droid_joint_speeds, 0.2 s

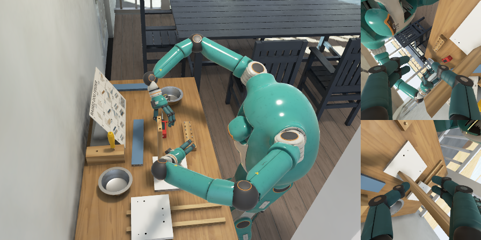R joints 109 61 -109 84 -24 66 58, 472 -128 231, -28 59 -76, -67 44 59, 45, tips 0 -32 146, 12 30 147, -12 30 147. L joints 92 67 -83 87 -17 79 49, 415 107 308, -47 -76 -44, 68 1 -74, 44, tips 0 31 145, 12 -31 147, -12 -30 147. Torso joints 474. Base. Camera 568 958 1283, -11 -72 -68, -99 12 4

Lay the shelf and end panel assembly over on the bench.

[-0.14, -0.05, -0.04, -0.17, 0.43, 0.09, 0.60, 0.64, 0.000, 0.000, 0.000, 0.000, 0.000, 0.000, 0.000, 0.000, 0.000, -0.13, -0.07, -0.15, -0.14, 0.35, -0.03, 0.66, 0.65, 0.000, 0.000, 0.000, 0.000, 0.000, 0.000, 0.000, 0.000, 0.000, 0.000, 0.000, 0.000, 0.00]
